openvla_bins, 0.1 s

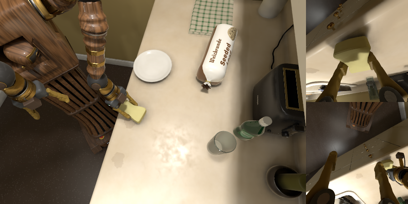R -366 17 597, 7 39 92, 84 -51 15, 100. L -103 34 751, 48 54 69, 48 -82 31, 49. Camera 730, -8 -39 -92

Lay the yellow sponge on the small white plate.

128 128 128 128 128 128 255 133 113 128 128 128 128 117
